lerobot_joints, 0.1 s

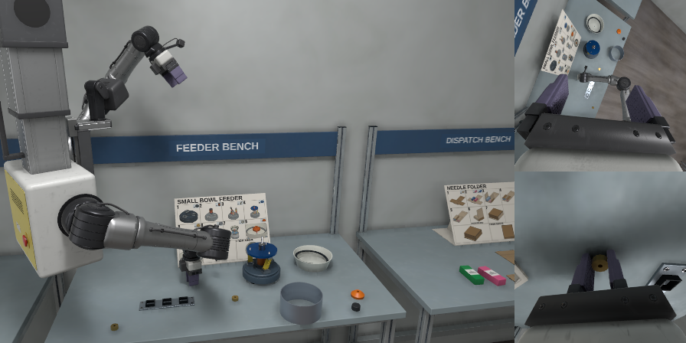R joints 70 13 -107 85 71 -68 -87, 472 -6 16, 0 0 -100, -25 -97 0, 24. L joints 135 18 -71 71 105 -99 52, 470 45 803, 50 -32 -80, -27 -94 20, 94. Torso joints 451. Base. Camera -278 -1267 922, 62 72 -29, 76 -65 2
{"right_j1.pos": 69.8, "right_j2.pos": 13.4, "right_j3.pos": -107.1, "right_j4.pos": 85.3, "right_j5.pos": 70.8, "right_j6.pos": -67.5, "right_j7.pos": -86.8, "right_grip.pos": 25, "left_j1.pos": 134.5, "left_j2.pos": 18.3, "left_j3.pos": -71.4, "left_j4.pos": 70.7, "left_j5.pos": 104.9, "left_j6.pos": -99.5, "left_j7.pos": 51.5, "left_grip.pos": 100, "t1.pos": 450.5, "forward.pos": 0.0, "left.pos": 0.0, "turn_left.pos": 0.0}

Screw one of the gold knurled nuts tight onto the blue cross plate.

{"right_j1.pos": 70.1, "right_j2.pos": 13.6, "right_j3.pos": -106.9, "right_j4.pos": 85.8, "right_j5.pos": 71.0, "right_j6.pos": -67.9, "right_j7.pos": -86.6, "right_grip.pos": 0, "left_j1.pos": 134.5, "left_j2.pos": 18.3, "left_j3.pos": -71.4, "left_j4.pos": 70.7, "left_j5.pos": 104.9, "left_j6.pos": -99.5, "left_j7.pos": 51.5, "left_grip.pos": 100, "t1.pos": 450.6, "forward.pos": 0.0, "left.pos": 0.0, "turn_left.pos": 0.0}
